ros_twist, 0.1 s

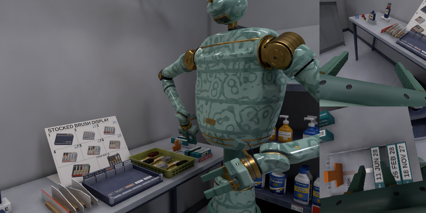R -64 -400 911, -45 -17 -87, -35 94 -1, 35. L 368 238 1003, 76 -50 -40, -58 -81 -8, 110. Base. Camera 817 759 1338, -49 -86 -14, -87 50 -3

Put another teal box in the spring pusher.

right_twist: {linear: {x: -0.059, y: -0.149, z: 0.021}, angular: {x: -0.01, y: 0.07, z: 0.99}}
right_gripper: {position: 0.035}
left_twist: {linear: {x: 0.000, y: 0.000, z: 0.000}, angular: {x: 0.00, y: 0.00, z: 0.00}}
left_gripper: {position: 0.110}
cmd_vel: {linear: {x: 0.000, y: 0.000}, angular: {z: 0.00}}
